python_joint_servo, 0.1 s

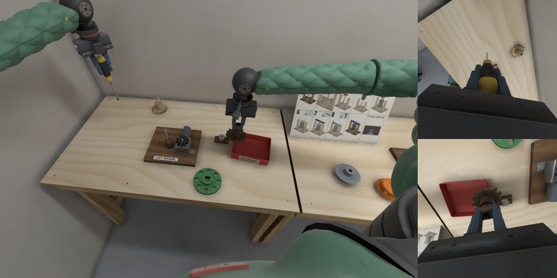R joints 80 65 -95 124 -102 80 -95, 617 -309 165, 0 1 -100, 42 91 1, 21. L joints 85 31 -78 80 -96 98 76, 922 147 332, 0 0 -100, 47 -88 0, 29. Torso joints 765. Base. Head -18 49. Camera 140 -27 720, 62 -20 -76, -31 -95 0
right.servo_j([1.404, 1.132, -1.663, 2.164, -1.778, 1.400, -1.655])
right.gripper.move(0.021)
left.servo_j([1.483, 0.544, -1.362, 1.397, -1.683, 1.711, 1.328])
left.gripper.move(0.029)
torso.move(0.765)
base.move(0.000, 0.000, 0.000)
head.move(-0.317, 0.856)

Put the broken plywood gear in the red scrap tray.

right.servo_j([1.370, 1.235, -1.669, 2.174, -1.802, 1.367, -1.741])
right.gripper.move(0.001)
left.servo_j([1.483, 0.544, -1.362, 1.396, -1.683, 1.711, 1.326])
left.gripper.move(0.000)
head.move(-0.314, 0.854)
